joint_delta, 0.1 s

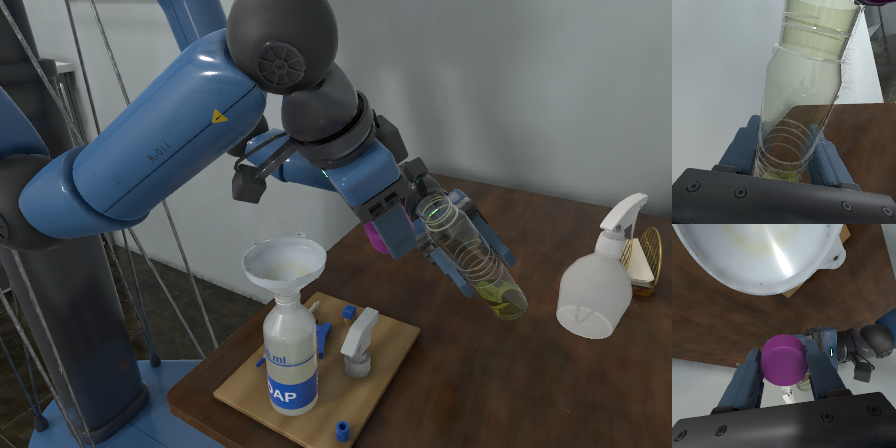R joints -14 25 102 27 -105 -24, 570 11 227, 18 50 -85, -80 58 17, 46. L joints 7 11 75 87 -51 50, 658 109 146, 71 -70 -8, -58 -52 -63, 50. Torso joints 645. Base. Camera 721 -364 444, -44 77 -47, 87 49 0

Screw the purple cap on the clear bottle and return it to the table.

R477498522460500428491 L500500501500500500492 B500500500
